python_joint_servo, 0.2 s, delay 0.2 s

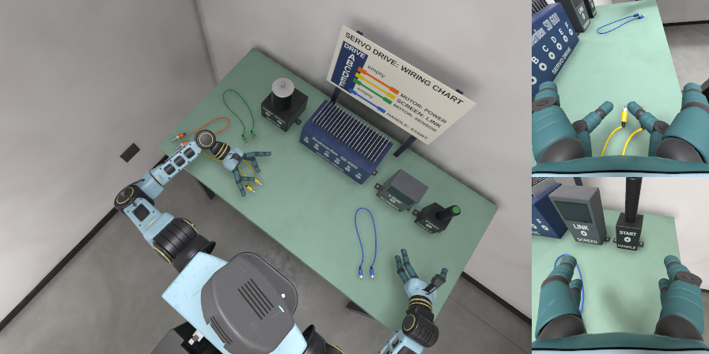R joints -19 32 28 131 53 -62 80, 481 -357 144, 83 19 -53, 22 -98 0, 112, tips 19 -66 131, 19 66 131, -19 66 131, -19 -66 131. L joints -14 56 9 107 115 -74 5, 403 253 93, 17 -86 -49, -98 -12 -13, 112, tips 19 86 120, 19 -86 120, -19 -18 131, -19 18 131. Torso joints 724. Base. Camera 140 -7 1187, 24 20 -95, 62 -78 0
right.servo_j([-0.331, 0.558, 0.493, 2.281, 0.919, -1.077, 1.397])
right.gripper.move(0.112)
right.move_thumb(0.019, -0.066, 0.131)
right.move_index(0.019, 0.066, 0.131)
right.move_middle(-0.019, 0.066, 0.131)
right.move_ring(-0.019, -0.066, 0.131)
left.servo_j([-0.247, 0.980, 0.161, 1.869, 2.007, -1.289, 0.080])
left.gripper.move(0.112)
left.move_thumb(0.019, 0.086, 0.120)
left.move_index(0.019, -0.086, 0.120)
left.move_middle(-0.019, -0.018, 0.131)
left.move_ring(-0.019, 0.018, 0.131)
torso.move(0.724)
base.move(0.000, 0.000, 0.000)

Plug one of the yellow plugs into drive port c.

right.servo_j([-0.329, 0.559, 0.491, 2.281, 0.916, -1.078, 1.399])
left.servo_j([-0.296, 0.991, 0.185, 1.835, 2.111, -1.439, 0.064])
left.move_thumb(0.019, 0.085, 0.120)
